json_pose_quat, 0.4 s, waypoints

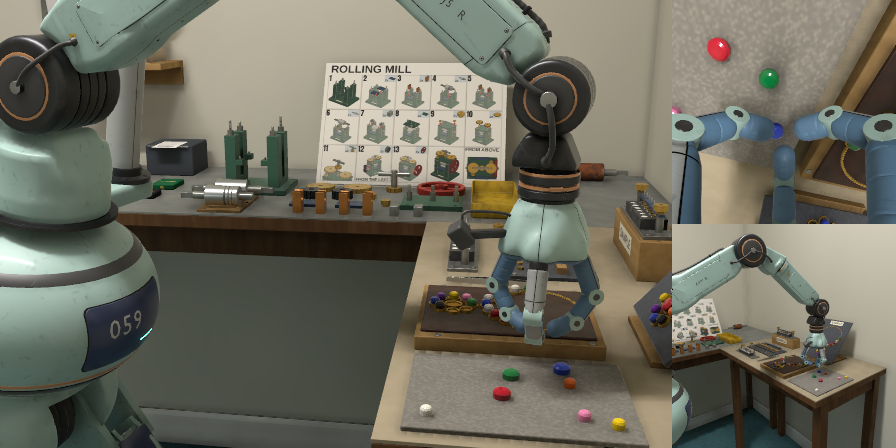R 569 14 40, -1 0 -100, -4 100 0, 19, tips 0 -17 132, 15 9 133, -15 9 133. Camera 682 -789 367, -38 89 -25, 92 39 -1
{"arm": {"position": [0.569, 0.014, 0.040], "rotation": [0.006, 0.018, -1.000, -0.001], "gripper": 0.019, "thumb": [0.000, -0.017, 0.132], "index": [0.015, 0.009, 0.133], "middle": [-0.015, 0.009, 0.133]}}

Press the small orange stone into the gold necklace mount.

{"arm": {"position": [0.606, -0.012, 0.014], "rotation": [0.001, -0.076, -0.997, -0.001], "thumb": [0.000, -0.018, 0.133], "middle": [-0.016, 0.009, 0.133]}}
